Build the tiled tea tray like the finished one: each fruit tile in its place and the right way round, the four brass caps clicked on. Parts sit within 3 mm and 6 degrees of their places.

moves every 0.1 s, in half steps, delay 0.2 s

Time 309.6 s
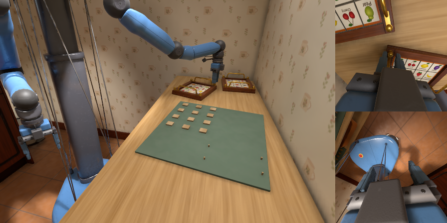C526 R375620404500600500423500437094e320551462 L581593558500600500444500417024e510536521

L497516499
L499508498
L500504500
hold
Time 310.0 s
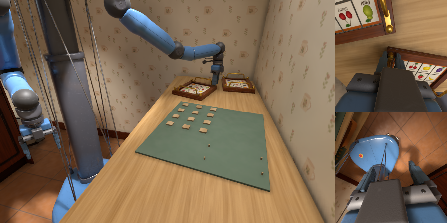C526 R375620404500600500423500437094e321551462 L581596558500600500444500417024e510536521

hold
L500500500500500500476
hold
hold
hold
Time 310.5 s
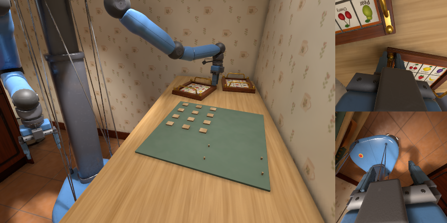C526 R375620404500600500423500437094e321551462 L581597558500600500444500417024e510535521

hold
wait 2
L499496498
L499494498
hold
